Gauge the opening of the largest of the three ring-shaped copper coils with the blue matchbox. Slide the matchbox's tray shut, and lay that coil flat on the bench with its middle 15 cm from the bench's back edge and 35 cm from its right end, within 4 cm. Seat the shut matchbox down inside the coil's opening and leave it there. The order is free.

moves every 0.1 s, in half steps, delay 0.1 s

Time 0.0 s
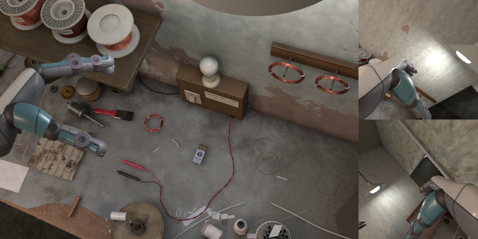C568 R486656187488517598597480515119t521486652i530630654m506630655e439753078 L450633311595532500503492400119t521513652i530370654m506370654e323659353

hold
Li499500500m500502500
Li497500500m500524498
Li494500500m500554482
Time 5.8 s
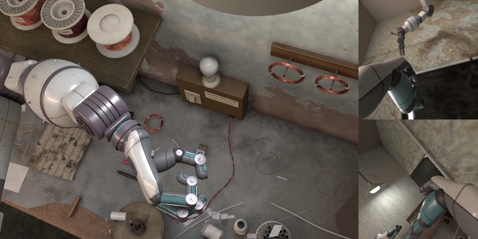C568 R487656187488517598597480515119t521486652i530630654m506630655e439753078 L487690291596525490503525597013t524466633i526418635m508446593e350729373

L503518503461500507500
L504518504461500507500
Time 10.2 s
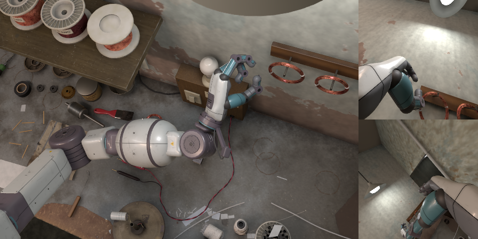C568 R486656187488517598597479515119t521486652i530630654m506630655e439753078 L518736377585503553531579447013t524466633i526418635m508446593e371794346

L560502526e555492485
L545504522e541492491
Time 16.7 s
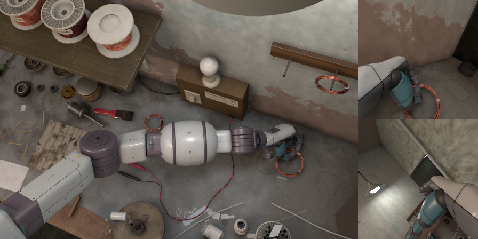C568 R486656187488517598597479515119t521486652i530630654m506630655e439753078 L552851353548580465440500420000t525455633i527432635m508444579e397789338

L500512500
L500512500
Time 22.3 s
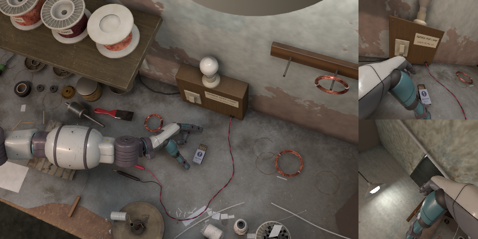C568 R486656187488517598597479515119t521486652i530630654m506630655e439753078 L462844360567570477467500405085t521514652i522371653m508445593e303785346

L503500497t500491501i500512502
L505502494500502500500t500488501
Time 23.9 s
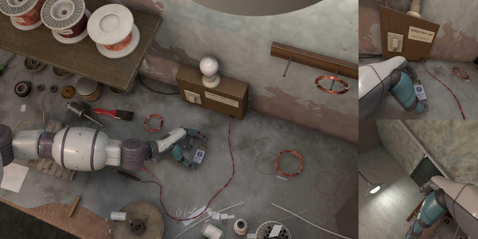C568 R486656187488517598597479515119t521486652i530630654m506630655e439753078 L466849356566570474463500407060t522497653i522387655m508446592e308787347

L500500500
Lt498500500
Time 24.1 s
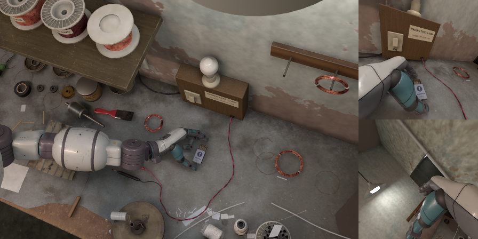C568 R486656187488517598597479515119t521486652i530630654m506630655e439753078 L466850356566570474463500407061t523497653i522387655m508446593e308788347

R501500501 Lt498500500
hold
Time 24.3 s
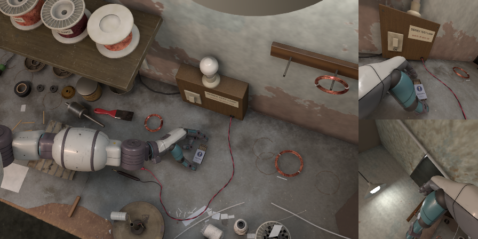C568 R486656187488517598597479515119t521486652i530630654m506630655e439753078 L466849356566571474463500407061t522498653i522386655m508446593e308788347

hold
hold
Lt499499500i500501500
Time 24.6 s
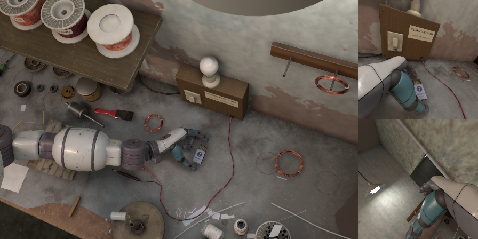C568 R486656187488517598597479515119t521486652i530630654m506630655e439753078 L466849356566571474463500407061t522498653i522386655m508446593e308788347

Lt499495500i499504500
hold
Lt499495500i500505500
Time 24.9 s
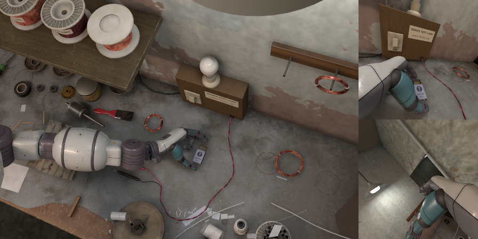C568 R486656187488517598597479515119t521486652i530630654m506630655e439753078 L466849356566570474463500407057t522495653i521389655m508446593e308788347

Lt499495500i500504500
Lt499495500i500504500
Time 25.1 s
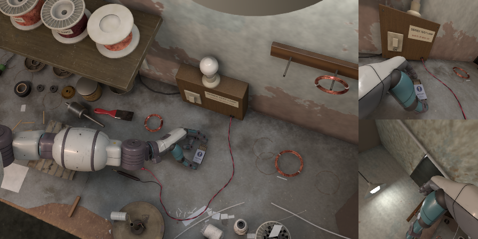C568 R486656187488517598597479515119t521486652i530630654m506630655e439753078 L466849356566570474463500407054t522493653i521392655m508446593e308788347

Li500504500
Lt499495500i500505500
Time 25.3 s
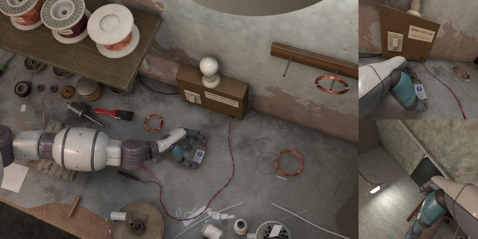C568 R486656187488517598597479515119t521486652i530630654m506630655e439753078 L466849356566570474463500407051t522491653i521394655m508446593e308788347

hold
Lt499496500i500505500
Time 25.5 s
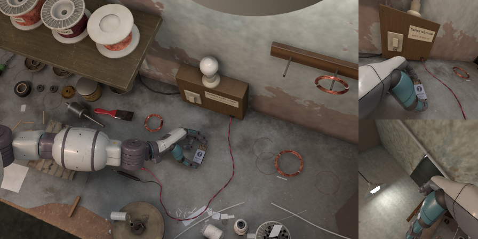C568 R486656187488517598597479515119t521486652i530630654m506630655e439753078 L466849356566570474463500407047t522489653i521397655m508446593e308788347

Lt499496500i500505500
Lt499496500
Li500502500
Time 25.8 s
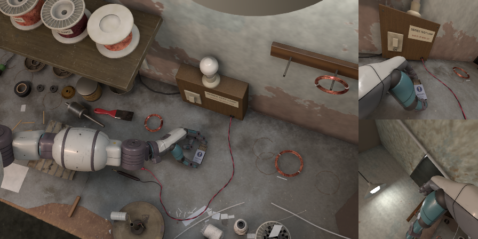C568 R486656187488517598597479515119t521486652i530630654m506630655e439753078 L466849356566570474463500407045t522488653i521399655m508446593e308788347

Lt500493500i501505500m500500497
Lt500490499i501509499m500501496
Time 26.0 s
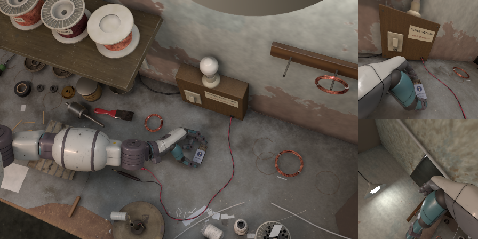C568 R486656187488517598597479515119t521486652i530630654m506630655e439753078 L466849356566570474463500407043t522486653i521400655m508446592e308788347

hold
Lt499489499i501511499m500500496
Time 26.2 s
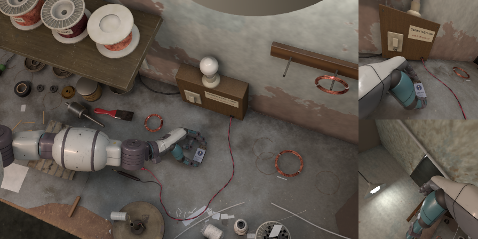C568 R486656187488517598597479515119t521486652i530630654m506630655e439753078 L466849356566571474463500407034t523481653i522406654m508446589e308788347

Lt499490499i500509499m500500496
Lt499490499i500508499m500500496
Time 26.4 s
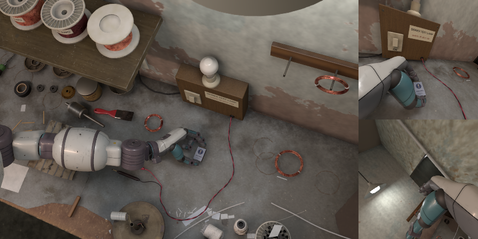C568 R486656187488517598597479515119t521486652i530630654m506630655e439753078 L466849356566571474463500407029t523477653i522410654m508446587e308788347

Lt500491499i501507499m500500496
Li501508499m500500496
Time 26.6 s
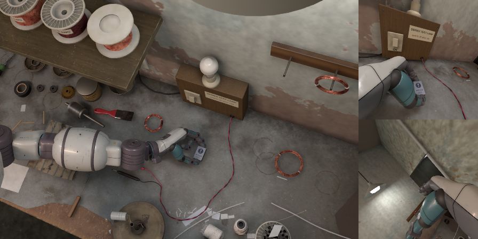C568 R486656187488517598597479515119t521486652i530630654m506630655e439753078 L466849356566570474463500407026t522475652i522411654m508446584e308788347

Lt500491499i501509499m500500496
Lt501486498i502513498m500499497
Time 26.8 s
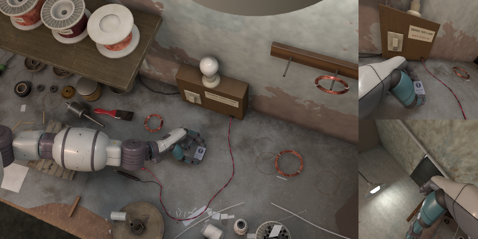C568 R486656187488517598597479515119t521486652i530630654m506630655e439753078 L466849356566570474463500407026t522475653i522412654m509446582e308788347

Lm500499498
Lt501484497i502515497m500499498
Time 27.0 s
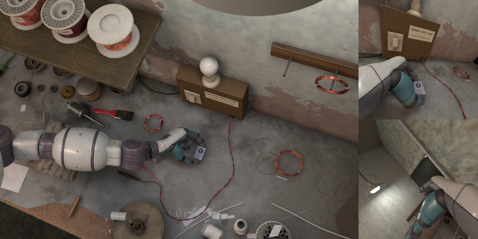C568 R486656187488517598597479515119t521486652i530630654m506630655e439753078 L466849356566571474463500407025t522474653i522412654m509445580e308788347

Lm500499498
hold
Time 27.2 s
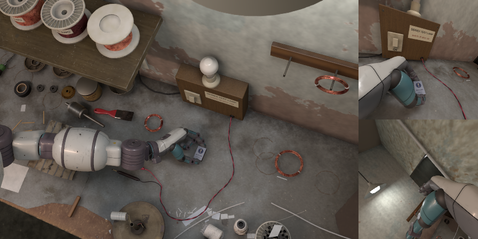C568 R486656187488517598597479515119t521486652i530630654m506630655e439753078 L466849356566571474463500407025t522474653i522412654m509445579e308788347

hold
L500480500
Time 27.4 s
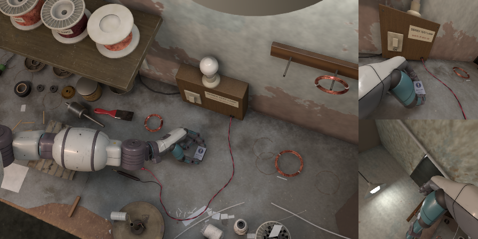C568 R486656187488517598597479515119t521486652i530630654m506630655e439753078 L466849356566571474463500407025t522474653i522412654m509444578e308788347

L501458499
L513434495500502500500e507460528
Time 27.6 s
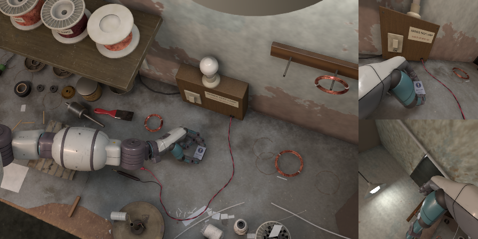C568 R486656187488517598597479516119t521486652i530630654m506630655e440753078 L466845356566570474463500407025t522474653i522412654m509444578e308786348

L529428489501502499500e525458534
L561440478503504497500
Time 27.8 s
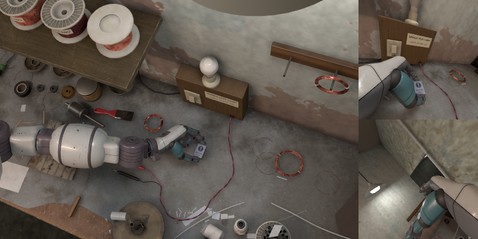C568 R486656187488517598597479515119t521486652i530630654m506630655e439753078 L468839356566570474463501407025t522474653i522412654m509444578e308784349

L587470471503504500500
L601488468504504498500
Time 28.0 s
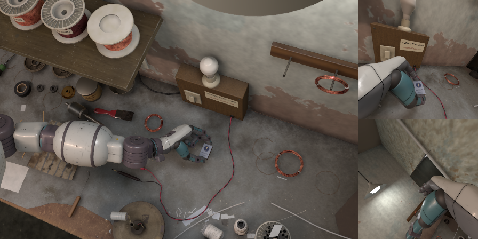C568 R486656187488517598597479515119t521486652i530630654m506630655e439753078 L478833352566570474461502408025t522474653i522412654m509444578e318782354

L606496468506506497500e598532501
L605498469506506497500e599530496
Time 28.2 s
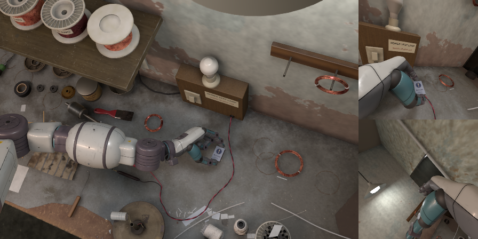C568 R487656187488517598597480515119t521486652i530630654m506630655e439753078 L489833349566570474459504409025t522474653i522412654m509444578e328786353

L605496475503506497500e602528491
L607498482500506500500e603526486
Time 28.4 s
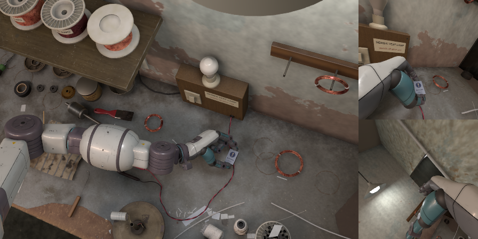C568 R486656187488517598597479515119t521486652i530630654m506630655e439752078 L500833346566570473458506410025t522474653i522412654m509444578e339788353

L610500490499506501500e604522485
L612498497499504501500e606516483
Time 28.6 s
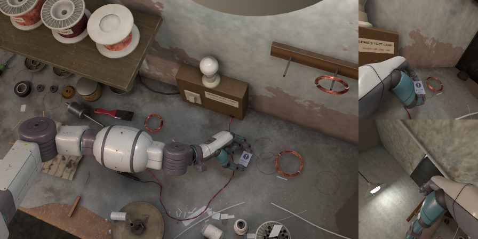C568 R486656187488517598597479515119t521486652i530630654m506630655e439752078 L512833344565570471455505411025t522474653i522412654m509444578e350791351

L612498503496504502500e607510479
L611498507496504502500e607506473
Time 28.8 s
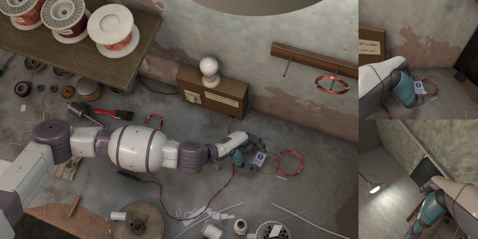C568 R487656187488517598597479515119t521486652i530630654m506630655e439752078 L524833345564570469454503411025t522474653i522412654m509444578e362792349

L604508509497504503500
L582532508497504503500
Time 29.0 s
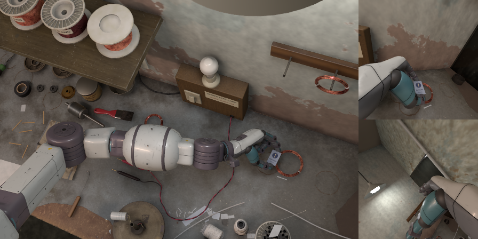C568 R486656187488517598597479515119t521486652i530630654m506630655e439752078 L535833345563571468453502412025t522474653i522412654m509444578e373792346

L558552505
L530556503
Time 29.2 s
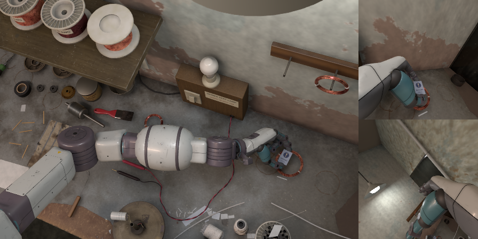C568 R487656187488517598597480515119t521486652i530630654m506630655e439752078 L540836346562571466451500413025t522474653i522412654m509444578e377792344

L510546501500500500500
L500526500
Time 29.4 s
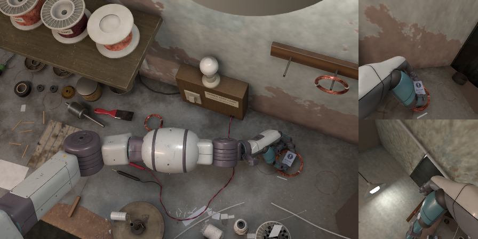C568 R487656187488517598597480515119t521486652i530630654m506630655e439752078 L543843346562571466451500413025t522474653i522412654m509444578e381795340

hold
L499502499
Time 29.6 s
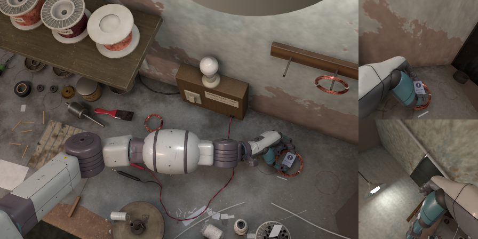C568 R486656187488517598597479515119t521486652i530630654m506630655e439752078 L543844346562571466451500413025t522474653i522412654m509444578e381796340

hold
hold
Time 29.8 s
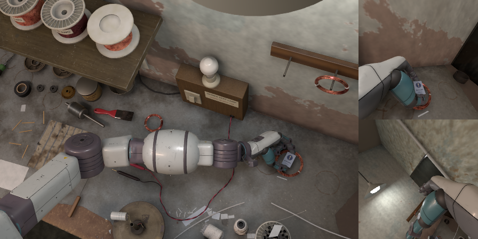C568 R486656187488517598597479515119t521486652i530630654m506630655e439752078 L543844346562571466451500413025t522474653i522412654m509444578e381796340

hold
L501502499
L501506499
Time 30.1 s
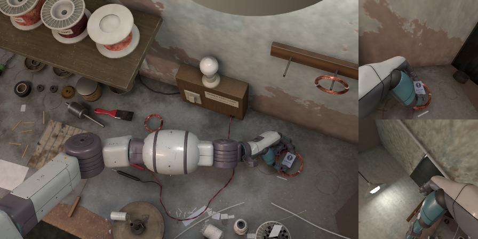C568 R486656187488517598597479515119t521486652i530630654m506630655e439752078 L543844346562571466451500413025t522474653i522412654m509444578e381796340

L501510496
L501512496
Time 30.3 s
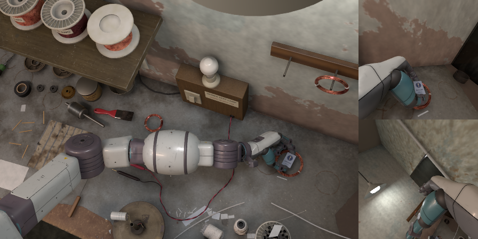C568 R486656187488517598597479515119t521486652i530630654m506630655e439752078 L543845346562571466451500413025t522474653i522412654m509444578e382797339

L500512497t502484497
L500512500
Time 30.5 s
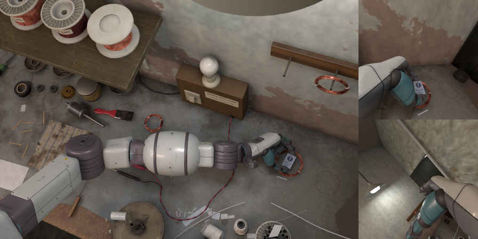C568 R486656187488517598597479515119t521486652i530630654m506630655e439752078 L543846345562571466451500413025t522474653i522412654m509444578e382797338

L499512501
L499512501
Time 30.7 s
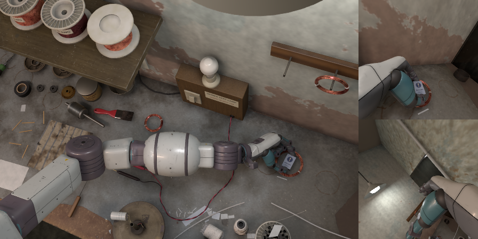C568 R486656187488517598597479515119t521486652i530630654m506630655e439752078 L543847345562571466451500413025t523474653i522412654m509444578e382798338

L500512500
L500512500
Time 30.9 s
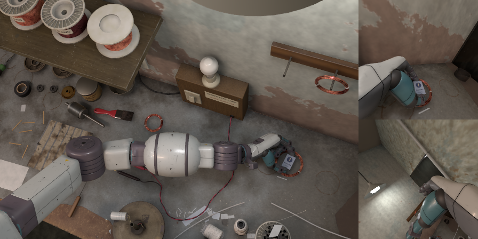C568 R486656187488517598597479515119t521486652i530630654m506630655e439752078 L543849345562571466451500413025t523474653i522412654m509444578e382798337

L500512500e503500500
L500500500
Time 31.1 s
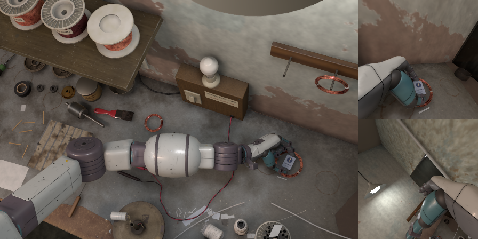C568 R486656187488517598597479515119t521486652i530630654m506630655e439752078 L543849345562571466451500413025t524474653i522412654m509444578e382798337

hold
hold
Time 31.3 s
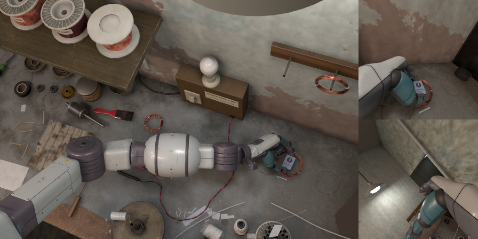C568 R486656187488517598597479515119t521486652i530630654m506630655e439753078 L543849345562571466451500413025t524474653i522412654m509444578e382798338

hold
hold
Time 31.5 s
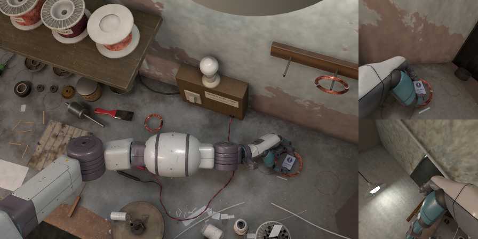C568 R486656187488517598597479515119t521486652i530630654m506630655e439753078 L543849345562571466451500413025t524474653i522412654m509444578e382798338

hold
Lt500486498i502514498
L500498500t500494499i501506499
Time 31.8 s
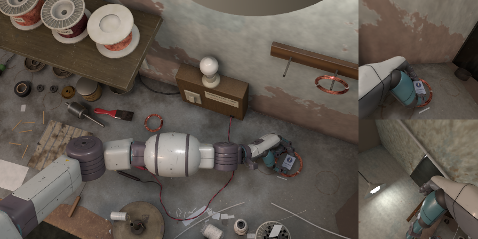C568 R486656187488517598597479515119t521486652i530630654m506630655e439752078 L543849345562571466451500413025t524474653i522412654m509444578e382798338

Lt500501500i500500499
L500498500i500499500
